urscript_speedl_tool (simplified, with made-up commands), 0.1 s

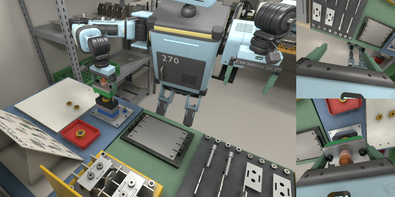R -190 472 688, 0 100 0, -86 0 51, 104. L 332 305 484, 0 100 0, -91 0 42, 110. Base. Camera 648, 2 61 79, 100 -3 0

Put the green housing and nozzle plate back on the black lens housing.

right: speedl(in_tool([0.004, 0.000, 0.087, 0.00, 0.00, 0.00]), a=5)
right: rq_move(28)
left: speedl(in_tool([0.000, 0.000, 0.000, 0.00, 0.00, 0.00]), a=5)
left: rq_move(0)
set_base([0.000, 0.000, 0.00])
